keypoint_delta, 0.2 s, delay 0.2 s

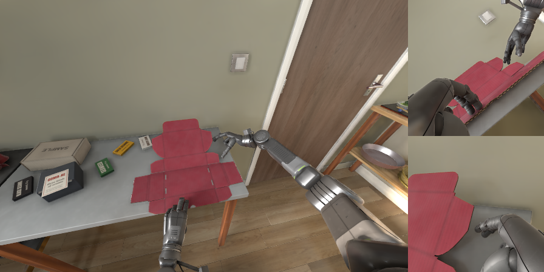R 81 535 564, -73 67 -16, -32 -13 94, 96, tips 15 -11 123, 24 104 125, 6 105 125, -10 40 66, -21 39 60. L -74 600 274, 1 62 79, -7 79 -61, 41, tips 15 -19 124, 24 -75 125, 6 -76 126, -10 -40 66, -21 -39 60. Base. Head -14 37. Camera 1389, 1 63 77, 100 -1 0

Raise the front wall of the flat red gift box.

R461481481508508503493491494t499500499i500499500m500500500r500501500l501499500 L500509499500492505498521486t500500500i499515497m499520494r500500500l500500500 B500500500
